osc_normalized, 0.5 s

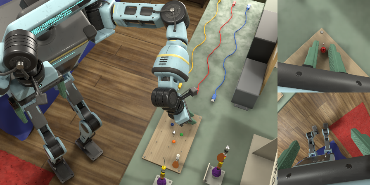R 439 -164 407, 0 0 -100, 0 -100 0, 110. L 594 307 30, 29 49 -82, 86 -50 0, 22. Base. Camera 982 -297 1142, -45 38 -81, 66 75 -1

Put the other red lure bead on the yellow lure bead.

[0.000, 0.000, 0.000, 0.000, 0.000, 0.000, -1.00, -0.001, 0.001, -0.019, 0.000, 0.000, 0.000, 0.85, 0.000, 0.000, 0.000]
